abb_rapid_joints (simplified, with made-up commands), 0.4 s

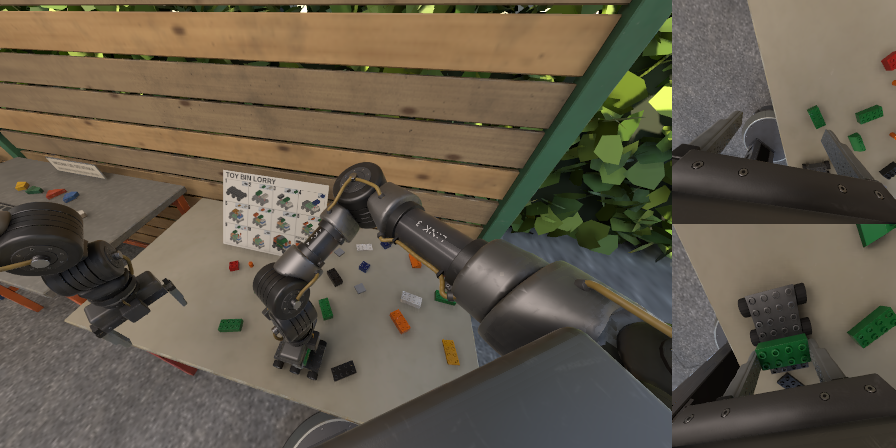R joints 85 -5 -118 111 -66 -15 -30, 339 -12 62, 0 0 -100, 82 -57 0, 63. L joints 110 38 -128 115 -61 4 -166, 473 296 190, 0 0 -100, 52 -85 0, 110. Torso joints 792. Base. Camera 128 -26 711, 68 -24 -70, -33 -94 0
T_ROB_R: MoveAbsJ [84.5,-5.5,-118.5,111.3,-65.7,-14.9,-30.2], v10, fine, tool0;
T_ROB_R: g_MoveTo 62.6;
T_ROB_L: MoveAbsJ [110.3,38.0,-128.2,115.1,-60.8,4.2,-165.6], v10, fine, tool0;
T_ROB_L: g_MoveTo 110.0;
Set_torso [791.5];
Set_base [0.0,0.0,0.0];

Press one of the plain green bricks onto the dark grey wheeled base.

T_ROB_R: MoveAbsJ [84.0,-6.0,-118.6,110.5,-65.6,-15.1,-30.2], v20, fine, tool0;
T_ROB_R: g_MoveTo 52.0;
T_ROB_L: MoveAbsJ [110.3,38.1,-128.2,115.1,-60.8,4.2,-165.7], v10, fine, tool0;
Set_base [0.2,0.0,0.0];
